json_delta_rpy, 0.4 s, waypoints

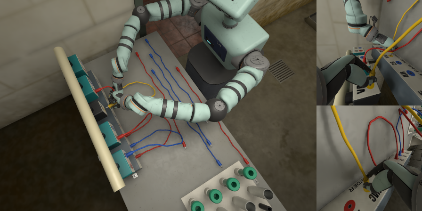R 743 -77 55, 66 -29 -69, 0 92 -39, 1, tips 10 30 103, 15 51 105, 6 37 53. L 758 45 199, 66 -8 -75, 0 100 -10, 2, tips 13 -29 104, 13 -50 105, 5 -38 53. Base. Camera 692 380 912, -15 -30 -94, -87 50 -2

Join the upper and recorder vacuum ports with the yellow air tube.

{"right": {"position": {"x": 13.1, "y": 1.8, "z": 0.0}, "rotation": {"roll": 0.0, "pitch": -0.1, "yaw": -0.1}, "thumb": {"thumb_x": 5.1, "thumb_y": 21.1, "thumb_z": -9.4}, "index": {"index_x": 1.8, "index_y": -23.1, "index_z": -11.2}, "middle": {"middle_x": 0.0, "middle_y": 0.1, "middle_z": 0.0}}, "left": {"position": {"x": 12.1, "y": 0.5, "z": 2.8}, "rotation": {"roll": 0.0, "pitch": 0.0, "yaw": 0.1}, "grip": 0.00, "thumb": {"thumb_x": 2.8, "thumb_y": -23.9, "thumb_z": -11.0}, "index": {"index_x": 4.7, "index_y": 23.7, "index_z": -11.3}, "middle": {"middle_x": 0.0, "middle_y": 0.0, "middle_z": -0.1}}, "base": {"forward": 0.0, "left": 0.1, "turn_left": 0.0}}
